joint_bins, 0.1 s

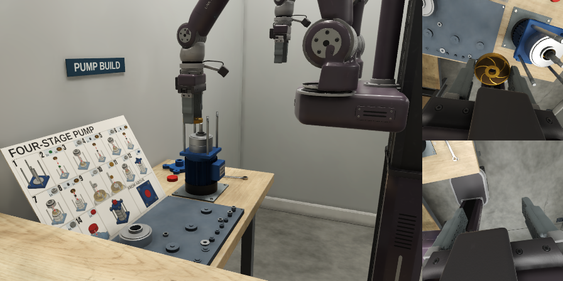R joints 25 -2 -3 134 0 51 -29, 286 -294 1156, 1 0 -100, 6 -100 0, 94. L joints -3 5 52 85 0 38 9, 419 173 1001, 0 0 -100, 11 -99 0, 57. Torso joints 777. Base. Camera -24 996 1180, 41 -88 -26, -91 -42 0

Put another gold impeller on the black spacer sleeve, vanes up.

128 128 128 128 128 128 128 255 116 134 124 122 128 132 137 141 128 128 128 128
